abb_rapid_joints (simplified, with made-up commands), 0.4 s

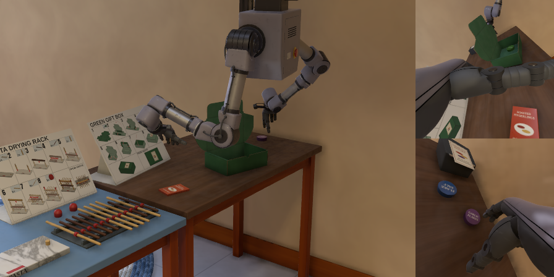R joints -46 53 93 -1 -49 103, 197 -640 890, -9 -4 -100, 41 -91 0, 94, tips 15 -8 124, 25 101 125, 5 102 125, -11 40 66, -27 38 59. L joints 2 9 110 60 -103 -66, 380 160 982, -6 -21 -98, -6 98 -20, 93, tips 115 2 63, 26 -106 124, 5 -106 126, -16 -107 122, -39 -101 104. Torso joints 623. Base. Camera -675 2222 1707, 38 -88 -28, -92 -39 0
T_ROB_R: MoveAbsJ [-45.9,52.7,93.4,-0.8,-49.3,102.8], v10, fine, tool0;
T_ROB_R: g_MoveTo 94.4;
T_ROB_R: Set_thumb [15.4,-8.1,124.3];
T_ROB_R: Set_index [25.5,101.2,125.3];
T_ROB_R: Set_middle [5.0,101.5,125.0];
T_ROB_R: Set_ring [-11.3,40.0,65.7];
T_ROB_R: Set_little [-27.0,37.6,59.2];
T_ROB_L: MoveAbsJ [2.2,8.9,109.9,60.2,-102.6,-66.5], v10, fine, tool0;
T_ROB_L: g_MoveTo 92.8;
T_ROB_L: Set_thumb [114.7,1.8,63.3];
T_ROB_L: Set_index [26.0,-105.8,124.3];
T_ROB_L: Set_middle [5.0,-106.2,125.5];
T_ROB_L: Set_ring [-16.1,-106.7,121.9];
T_ROB_L: Set_little [-39.5,-101.0,103.8];
Set_torso [623.5];
Set_base [0.0,0.0,0.0];

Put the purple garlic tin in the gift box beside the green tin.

T_ROB_R: MoveAbsJ [-30.8,49.8,76.0,6.9,-38.6,90.6], v200, fine, tool0;
T_ROB_R: Set_thumb [15.5,-7.9,124.1];
T_ROB_R: Set_index [25.6,101.8,125.4];
T_ROB_R: Set_ring [-11.5,40.2,65.4];
T_ROB_R: Set_little [-27.3,37.5,59.3];
T_ROB_L: MoveAbsJ [2.2,8.8,109.9,60.2,-102.6,-66.5], v10, fine, tool0;
T_ROB_L: g_MoveTo 92.5;
T_ROB_L: Set_thumb [114.6,1.0,63.6];
T_ROB_L: Set_index [25.7,-105.9,124.3];
T_ROB_L: Set_middle [5.0,-106.4,125.5];
T_ROB_L: Set_ring [-16.4,-105.8,121.6];
T_ROB_L: Set_little [-39.6,-101.3,103.4];
Set_base [0.1,0.1,0.0];
